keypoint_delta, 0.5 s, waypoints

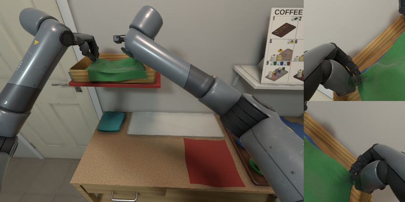R -56 208 573, -5 95 31, -16 -32 94, 0, tips 17 48 120, 25 59 125, 6 57 122, -14 43 56. L -256 206 579, 9 94 33, -23 34 -91, 0, tips 19 -41 121, 24 -53 123, 6 -41 121, -14 -42 56. Base. Head 6 38. Camera 674, 0 62 79, 100 0 0

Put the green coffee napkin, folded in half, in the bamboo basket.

R504524545502502487502504487t504521489i499483493m500491496r500500501 L507522546496504487496506487t502479489i499513494m500508495r500500500 B500500500
